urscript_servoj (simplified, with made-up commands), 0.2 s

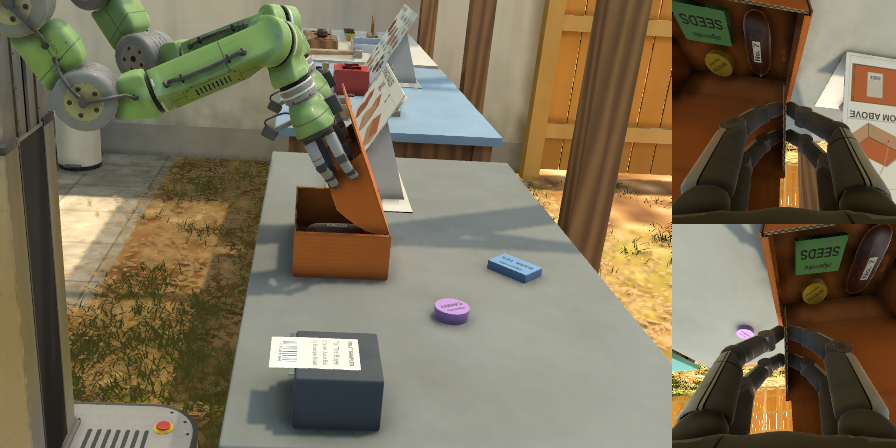R joints -8 -27 49 93 144 102 70, 514 -159 989, 50 -1 -87, 8 100 4, 0, tips 19 -5 147, 18 9 146, -18 9 146, -18 -5 146. L joints -24 -24 51 86 20 -104 -30, 513 67 989, 50 2 -87, -10 99 -3, 0, tips 18 7 147, 18 -7 147, -18 -6 147, -18 8 146. Torso joints 820. Base. Camera 435 -1421 1384, 5 93 -36, 100 -3 6
right: servoj([-0.1325, -0.4780, 0.8511, 1.6250, 2.5100, 1.7841, 1.2252])
right: rq_move(255)
right: set_thumb([0.019, -0.005, 0.147])
right: set_index([0.018, 0.009, 0.146])
right: set_middle([-0.018, 0.009, 0.146])
right: set_ring([-0.018, -0.005, 0.146])
left: servoj([-0.4142, -0.4149, 0.8897, 1.5022, 0.3472, -1.8129, -0.5217])
left: rq_move(255)
left: set_thumb([0.018, 0.007, 0.147])
left: set_index([0.018, -0.007, 0.147])
left: set_middle([-0.018, -0.006, 0.147])
left: set_ring([-0.018, 0.008, 0.146])
set_torso([0.820])
set_base([0.000, 0.000, 0.0000])

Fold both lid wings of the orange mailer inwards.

right: servoj([-0.1660, -0.5827, 0.7096, 1.7725, 2.5909, 1.4565, 1.4380])
right: set_thumb([0.019, 0.007, 0.141])
right: set_index([0.018, -0.007, 0.139])
right: set_middle([-0.018, -0.006, 0.139])
right: set_ring([-0.018, 0.010, 0.139])
left: servoj([-0.4820, -0.5232, 0.7818, 1.6293, 0.1220, -1.5356, -0.5185])
left: set_thumb([0.018, -0.005, 0.140])
left: set_index([0.018, 0.011, 0.138])
left: set_middle([-0.018, 0.010, 0.139])
left: set_ring([-0.018, -0.008, 0.139])
set_base([0.000, 0.000, -0.0003])
